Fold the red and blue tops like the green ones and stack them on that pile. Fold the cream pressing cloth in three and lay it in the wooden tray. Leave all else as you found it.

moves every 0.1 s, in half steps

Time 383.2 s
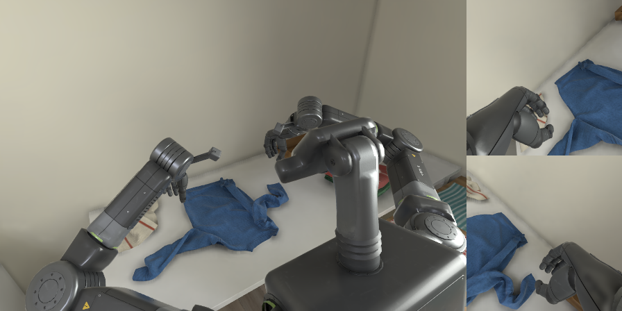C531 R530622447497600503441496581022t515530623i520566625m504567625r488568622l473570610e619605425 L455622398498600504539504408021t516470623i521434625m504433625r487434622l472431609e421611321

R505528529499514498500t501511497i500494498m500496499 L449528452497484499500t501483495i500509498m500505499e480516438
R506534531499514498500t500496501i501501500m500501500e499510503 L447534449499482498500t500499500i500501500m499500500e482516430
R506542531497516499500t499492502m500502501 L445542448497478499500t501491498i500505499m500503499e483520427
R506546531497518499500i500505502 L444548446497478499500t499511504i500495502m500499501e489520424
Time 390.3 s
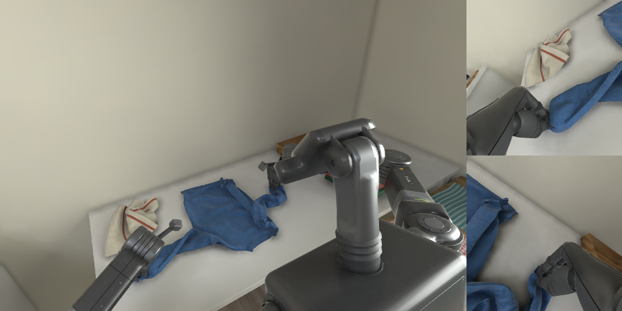C531 R532666463499600500470499595000t514538625i521550626m504549625r488547622l472549609e619623425 L428666370500600500576500434000t514459625i522452625m504450625r487453622l473451610e418624280

hold
Rt505538480 L502502499
hold
hold
R501484497 L502484499498498501500
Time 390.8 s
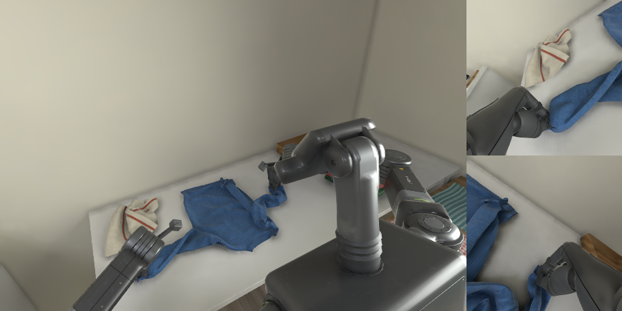C531 R532666463499600500470499595000t515538625i522549625m506549626r488547622l472549609e619623425 L428666370500600500576500434000t514459625i522452625m504450625r487453622l473451610e418624280

R500464496499498498500 L503468501
R495446496500496500500 L501454502
R495440496500494500500 L503452501
R492436493500492500500 L503456501500504500500
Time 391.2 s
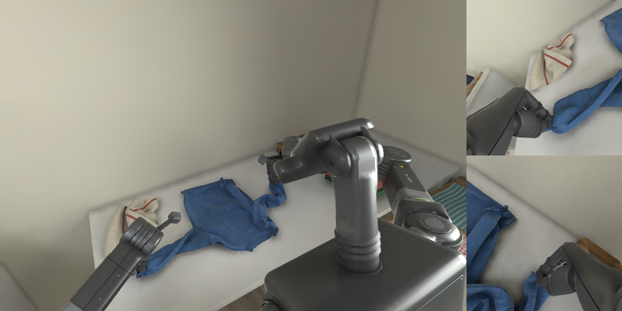C531 R531658462500600500468500595000t515538625i522549625m506550626r488547622l472549609e618620426 L428659371500600499576500435000t514459625i522452625m504450625r487453622l473451610e417623281

R486432492499490498500 L502460504500506500500
R475424488500488500500e476464506 L501462506500508500500
R466414484500486500500e469458506 L503462510500510500500
R458408477500484500500e460454506 L502462512500512500500
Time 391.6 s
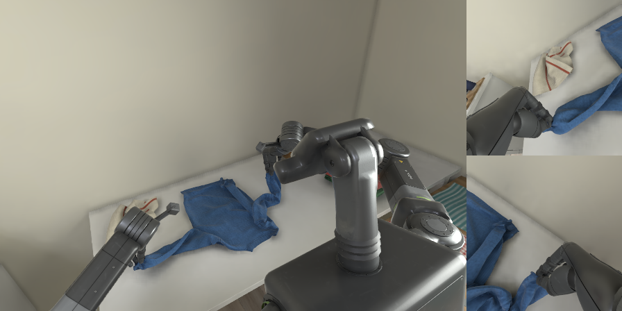C531 R527644460500600500461500592000t515538625i522549625m506550626r488547622l472549609e614613427 L428652372500600499573500431000t514459625i522452625m504450625r487453622l473451610e417622283

R449404473500482500500 L503462514501512502500
R440412469500480500500 L502464517500512500500
R433424468500480500500 L504466520500512500500
R427446467500480500500 L504468520500512500500
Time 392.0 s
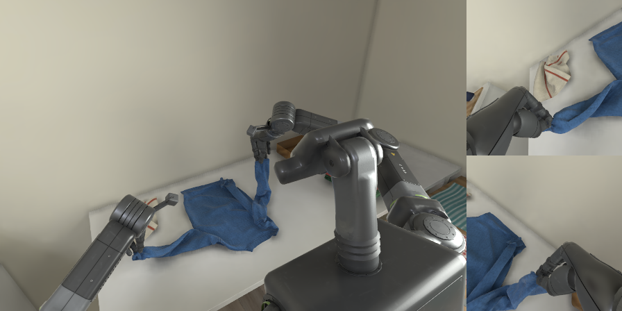C531 R516627455501600500449500586000t515538625i522549625m506550626r488547622l472549609e603605428 L428645375500600499567500426000t514458624i521453625m504449625r487453622l473451610e417621287

R427468467500480500500 L505470518501512502500
R428486468501480502500 L505472518500514500500
R426494469501480502500e438492495 L505474518500514500500
R425498470501480502500e439492492 L505476518500512500500
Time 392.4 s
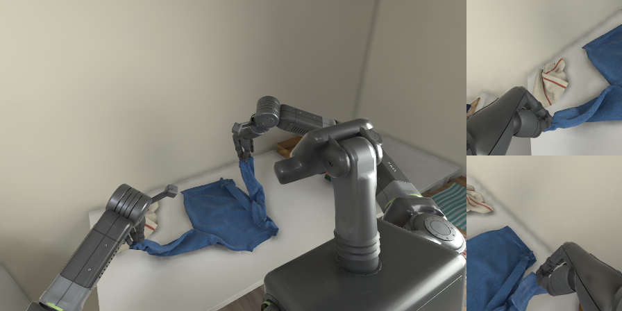C531 R503623450501600500439500580000t515538625i522549625m506550626r488547622l472549609e590602427 L429641379500600499561500421000t514458624i521453625m504449625r487453622l473451610e416620291

R425498470500480500500e435492490 L505478518503510501500
R427500471500482500500e437498489 L504482516502510499500
R431500474500484500500e436500487 L506484515500510500500
R435498476501486502500e440498485 L506486515500510500500
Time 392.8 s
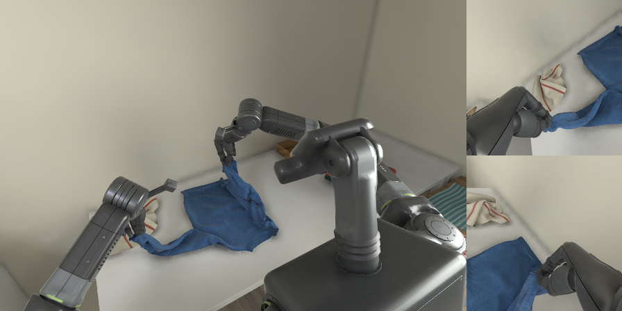C531 R486623444501600500429501570000t515538625i522549625m506550626r488547622l472549609e578601425 L429637382500600500554500416000t514457624i522453625m504448626r487453622l473451610e416619294

R437498477501486502500e443498483 L507486512501508502500
R443498479501488502500 L506488511501506502500
R448498480501488502500 L505490509500506500500
R468498488 L504494507
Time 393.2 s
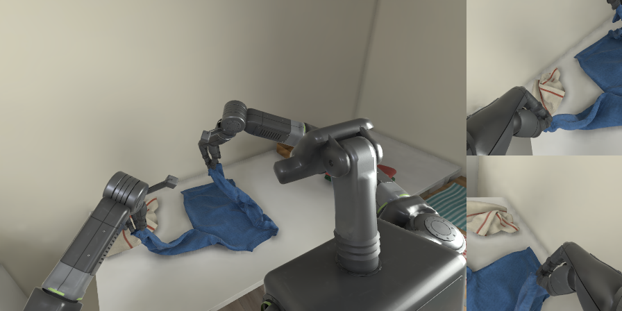C531 R474623440501600500423500564000t515538625i522549625m506550626r488547622l472549609e568600421 L430635385499600500550500413000t514457624i522453625m504448626r487453622l473451610e416619296

hold
hold
hold
hold
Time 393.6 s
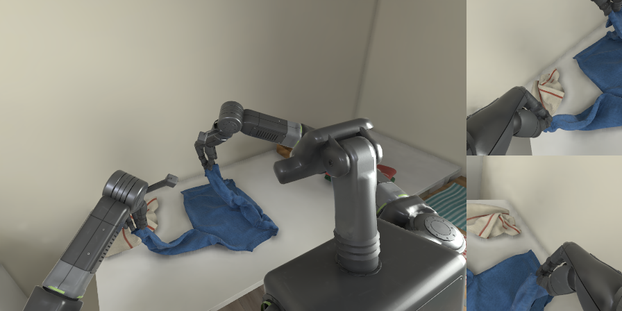C531 R472623439500600501422500563000t515538625i522549625m506550626r488547622l472549609e567600421 L430635385500600500549500413000t514457624i522453625m504448626r487453622l473451610e416619297

hold
R504498500
R504498500
hold
hold
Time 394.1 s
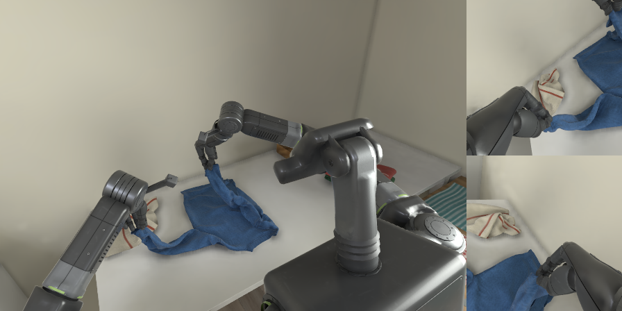C531 R472623439500600501422500563000t515538625i522549625m506550626r488547622l472549609e567600421 L430635385500600500550500413000t514457624i522453625m504448626r487453622l473451610e416619297

R496500497498498501500
R490500494498494501500
R483502493500492500500
R480502493500492500500
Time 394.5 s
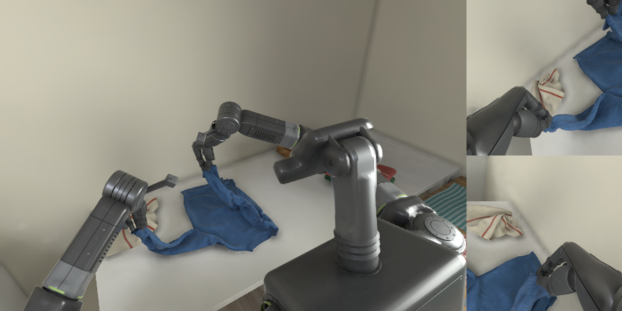C531 R470624438500600500420500560000t515538625i522549625m506550626r488547622l472549609e565601420 L430635385500600500550500413000t514457624i522453625m504448626r487453622l473451610e416619297

R476504490500490500500
R474504489500488500500
R475504491500490500500
R476504490498490501500
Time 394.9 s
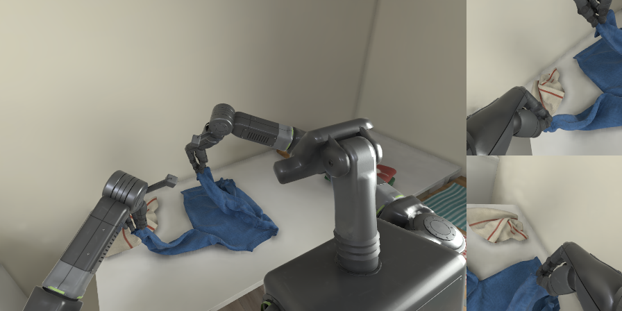C531 R464625437501600500416501554000t515538625i522549625m506550626r488547622l472549609e560602418 L430635385500600500550500413000t514457624i522453625m504448626r487453622l473451610e416619297

R482504492499492503500
R485502494501494502500
R494500497
R499498498500498500500
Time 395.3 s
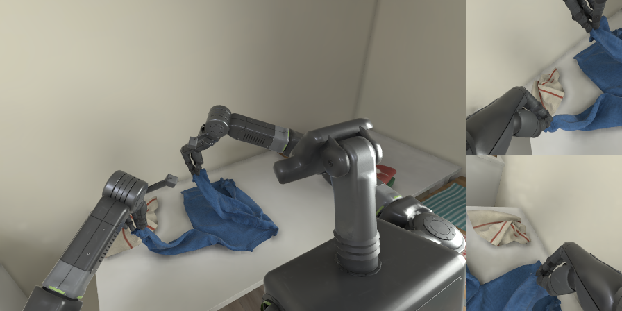C531 R461626436500600500414500551000t515538625i522549625m506550626r488547622l472549609e557602417 L430635385500600500550500413000t514457624i522453625m504448626r487453622l473451610e416619297

hold
hold
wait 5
R504506507501504502500
R503514514501506502500
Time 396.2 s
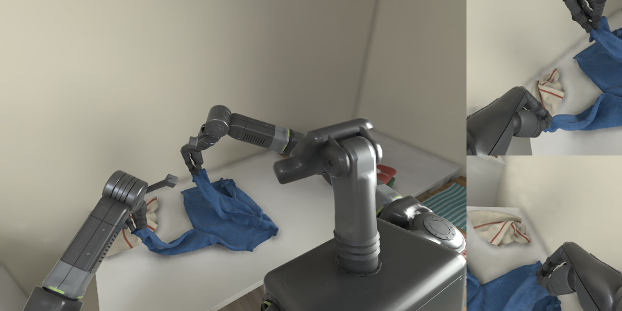C531 R461626436500600500414500551000t515538625i522549625m506550626r488547622l472549609e558603417 L430635385500600500550500413000t514457624i522453625m504448626r487453622l473451610e416619297

R504522520502510504500
R503522523504510503500
R507524526505512504500
R508528527505512504500e508512507
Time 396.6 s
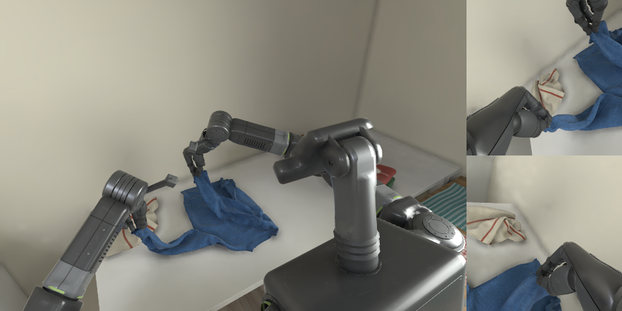C531 R462631441498600502418498557000t515538625i522549625m506550626r488547622l472549609e559605418 L430635385500600500550500413000t514457624i522453625m504448626r487453622l473451610e416619297

R508532532503514505500
R509534534503514505500
R510536535506516506500
R513540536506516506500
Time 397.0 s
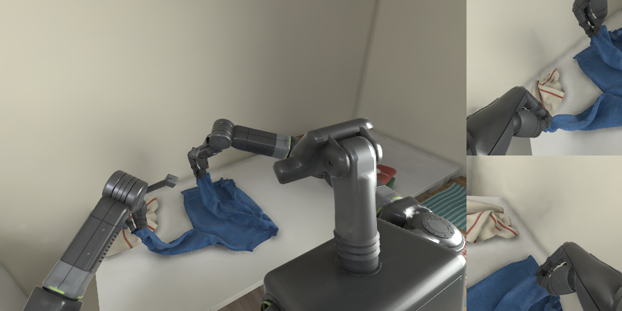C531 R463638447495600504424493565000t515538625i522549625m506550626r488547622l472549609e561609420 L430635385500600500550500413000t514457624i522453625m504448626r487453622l473451610e416619297

R515540540505516504500
R517542543504516503500
R517540543504516503500
R518540542505514504500
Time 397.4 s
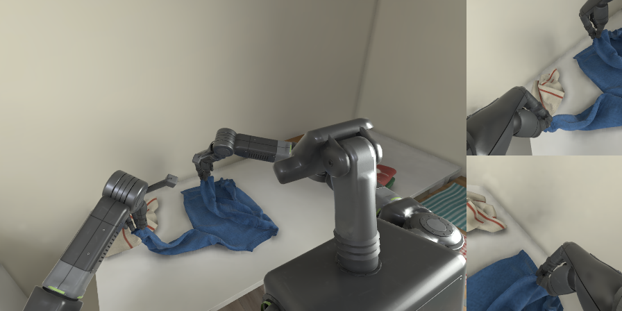C531 R465646456493599508432490572000t515538625i522549625m506550626r488547622l472549609e563613421 L430635385500600500550500413000t514457624i522453625m504448626r487453622l473451610e416619297

R520538537505514504500
R520536532502512504500
R517534523501512502500e505514502
R516534516501512502500e505512502
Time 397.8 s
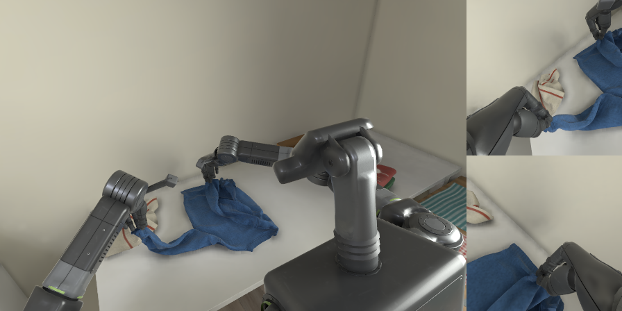C531 R468654463492599510438487578000t515538625i522549625m506550626r488547622l472549609e565617422 L430635385500600500550500413000t514457624i522453625m504448626r487453622l473451610e416619297

R515532510503510501500
R514532508503508501500
R510530506500506500500
R509526504500506500500
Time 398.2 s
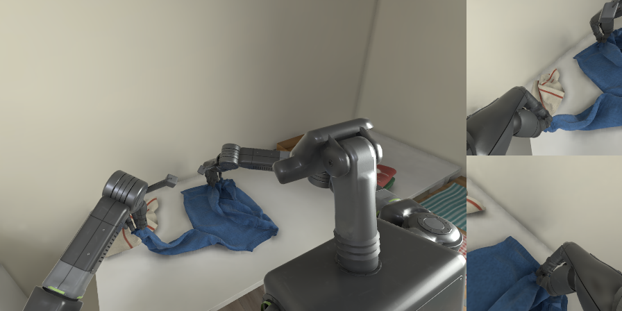C531 R470661465492599512443486581000t515538625i522549625m506550626r488547622l472549609e566620423 L430635385500600500550500413000t514457624i522453625m504448626r487453622l473451610e416619297

R505516502
R504506500
hold
hold
R502498499498500501500t504534483i497482491m499491495r500502500l500502500
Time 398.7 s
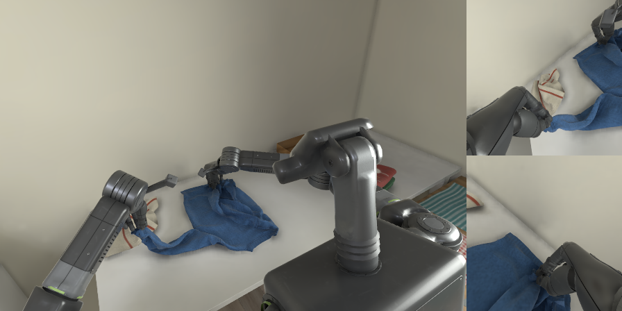C531 R471663465493599512444486582000t515538625i522549625m506550626r488547622l472549609e567622423 L430635385500600500550500413000t514457624i522453625m504448626r487453622l473451610e416619297

R501498502497500499500t502516493i498497498m498501498r499510501l499510501
Rt501494499i499513500m498511499r500515500l499516501
R501496502497500499500t501486500i500517500m498516500r500516500l500517500
R501496502496500497500t501483500i500518499m499518500r501510499
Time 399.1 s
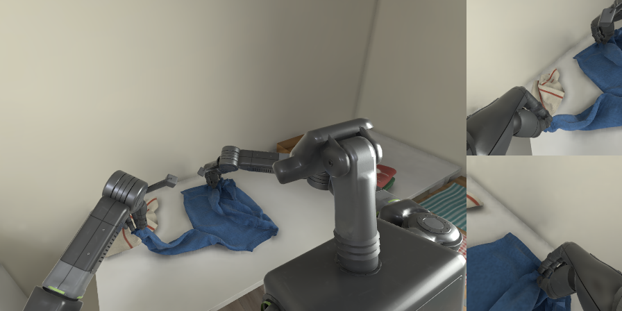C531 R471663466493599510444488582009t515535624i521559625m504559625r487560622l471563610e566621422 L430635385500600500550500413000t514457624i522453625m504448626r487453622l473451610e416619297

R501498502495500498500t500489501i500511500m500510501r500508500l501506499
R501498502496500497500i500503500r500505500l501504499
R501500502496500497500t500500501m500499500
R501498502496500497500t500501500m500499500
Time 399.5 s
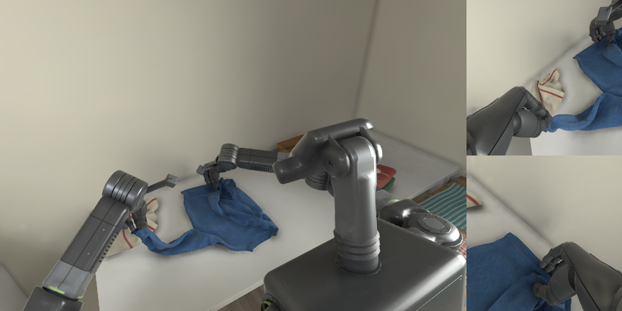C531 R470663466495600507444491582030t515524625i521569625m504569626r488569622l472570609e564621422 L430635385500600500550500413000t514457624i522453625m504448626r487453622l473451610e416619297

hold
hold
hold
hold
R504476500
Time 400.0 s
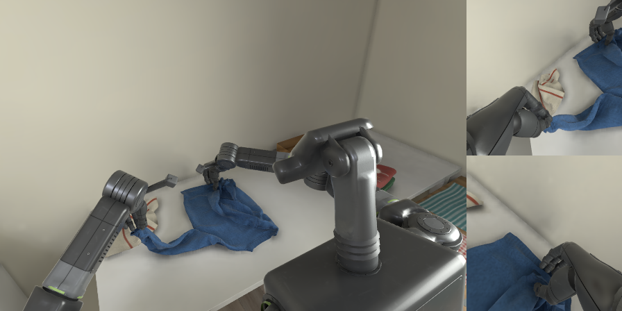C531 R470663466496600506444493582028t515525624i521569625m504568625r488569622l473571609e563621421 L430635385500600500550500413000t514457624i522453625m504448626r487453622l473451610e416619297

R504456500
R507440501500500500500 L502496499
R509442500
R517444502499496498500
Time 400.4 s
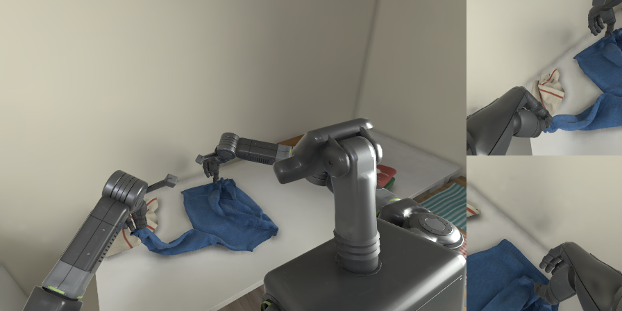C531 R471653466496600506444493582028t515525624i521569625m504568625r488569622l473571609e563617421 L430635385500600500550500413000t514457624i522453625m504448626r487453622l473451610e416619297

R524446503497492499500e517472507
R540446506497488499500e534472513
R556444506499486498500
R573444508499484498500
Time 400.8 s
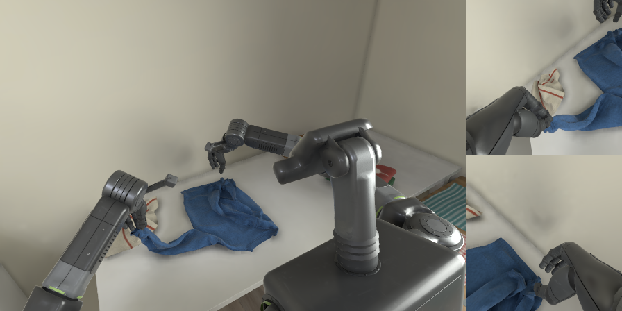C531 R479643467497600504437494578028t515525624i521569625m504568625r488569622l473571609e570611424 L430635385500600500550500413000t514457624i522453625m504448626r487453622l473451610e416619297

R589444509499484498500
R601446511497482499500
R608452510497482499500
R609456507497482499500
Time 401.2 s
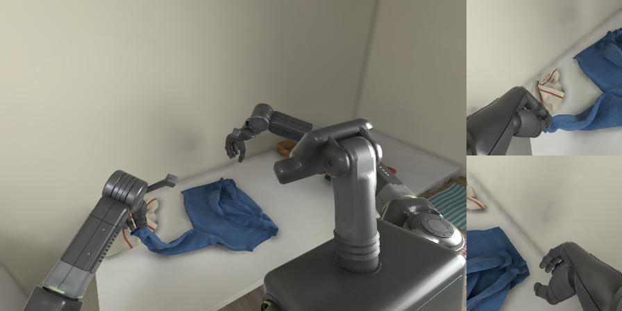C531 R499633470497600503428495570028t515525624i521569625m504568625r488569622l473571609e587610428 L430635385500600500549500413000t514457624i522453625m504448626r487453622l473451610e416619297

R604464503497484499500e586492503
R594468501496484497500
R588472498498484496500
R579478494498484496500
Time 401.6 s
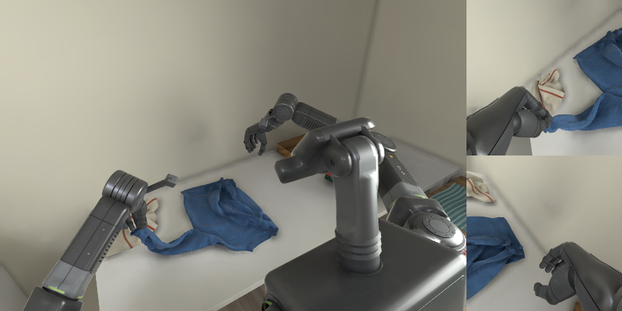C531 R517627470498600502421497561028t515525624i521569625m504568625r488569622l473571609e604608428 L430635385500600500549500413000t514457624i522453625m504448626r487453622l473451610e416619296

R572482490498486496500
R568486491496486497500
R562488489497488499500
R558490489499488498500
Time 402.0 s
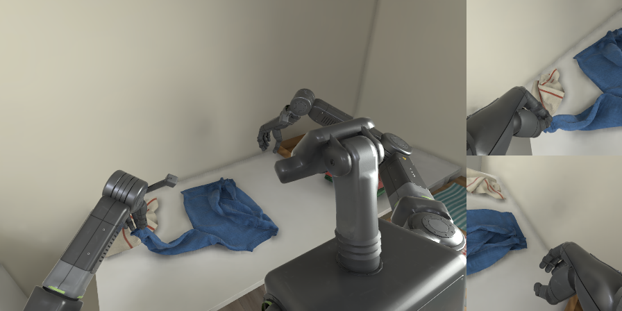C531 R529625468499600500416499554028t515525624i521569625m504568625r488569622l473571609e614610426 L430635385500600500550500413000t514457624i522453625m504448626r487453622l473451610e416619296

R551490488499490498500
R533494494
hold
hold
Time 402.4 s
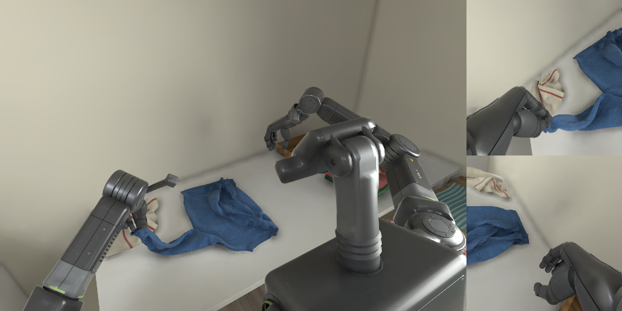C531 R535624467500600500414500551028t515525624i521569625m504568625r488569622l473571609e619610425 L430635385500600500550500413000t514457624i522453625m504448626r487453622l473451610e416619296

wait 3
R501498497
hold
hold
R503498501500498500500 L510484506500502500500
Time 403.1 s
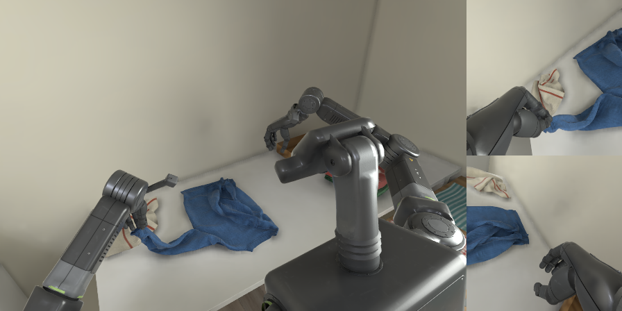C531 R534625467500600500414500551028t515525624i521569625m504568625r488569622l473571609e619610425 L430635385500600500549500413000t514457624i522453625m504448626r487453622l473451610e416619297

R506498503 L520472512500504500500
R509498504500498500500 L526464518500506500500
R512500505500498500500 L527464517500506500500
R512500505500496500500 L528462519500508500500
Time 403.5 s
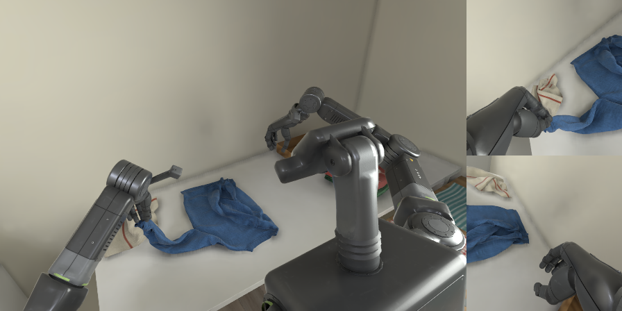C531 R536625468500600500413500550028t515525624i521569625m504568625r488569622l473571609e620610425 L434629388500600500547500412000t513457624i522453625m504448626r487453622l473451610e417617303

R512500505 L528462519500508500500
R510500506500496500500 L532462521501508502500e506478540
R510500506e504496498 L536462524501506502500
R513500507500496500500 L538462527500508500500
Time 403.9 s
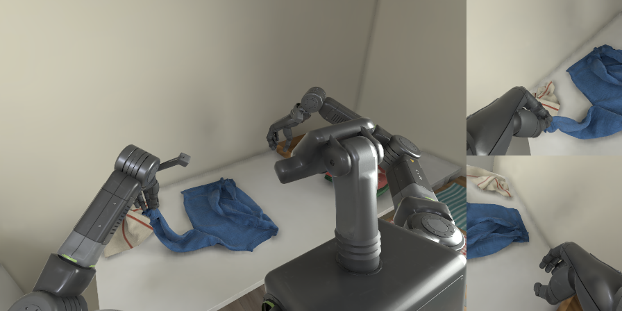C531 R537625469500600499412500548028t515525624i521569625m504568625r488569622l473571609e620611425 L439623393499600500542500409000t513457624i522453625m504448626r487453622l473451610e418613310

R515498506500496500500 L540462528500508500500
R514502508500496500500 L544468531500508500500
R514502508500496500500 L546472534502510499500
R514502508500496500500 L551474539502512499500
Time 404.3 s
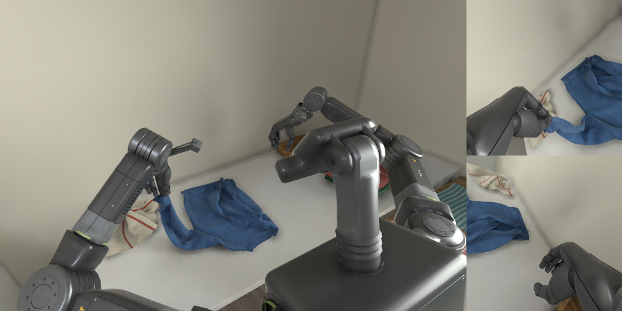C531 R540626471500600499411500545028t515525624i521569625m504568625r488569622l473571609e621611425 L448616399500600500537500407000t513456624i522453625m504448626r487453622l473451610e421609320

R514500508500496500500 L554476541500512500500m501512494
R514500508502494499500 L557478546500512500500
R514502508 L559480550500512500500
R514504508500496500500 L559482554503514501500
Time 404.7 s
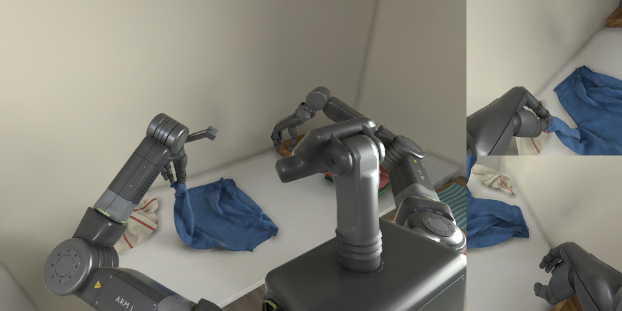C531 R543627473501600500409501542028t515525624i521569625m504568625r488569622l473571609e622611424 L458612408500600500529500404000t515456624i522452625m508448627r487453622l473451610e426606332

R514504508500496500500 L563484557501514502500m497513493
R514504508500494500500 L563486557500514500500
R514504508 L563488557500514500500
R513504507500496500500 L558492557502514499500e541486551
